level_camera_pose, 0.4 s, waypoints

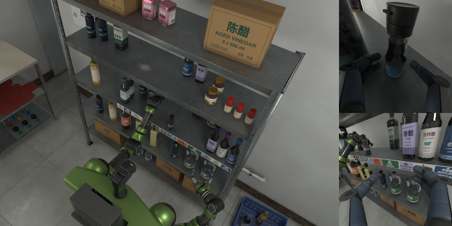R 316 1465 840, 5 9 100, 100 0 -5, 75, tips 0 -47 146, 12 45 147, -12 45 146. L 2 1454 1534, -27 41 87, 95 0 30, 62, tips 0 40 145, 12 -39 146, -12 -39 146. Base. Camera 2442, 6 74 67, 100 -8 0
R579866460505509600600500495075t500500500i500500500m500500500 L500864633473541587595500530062t500500500i500500500m500500500 B500500500

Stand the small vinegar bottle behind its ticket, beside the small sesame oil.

R579866460504509600600500495075 L500864634473541587595500530053t500496500i500505500m500504500
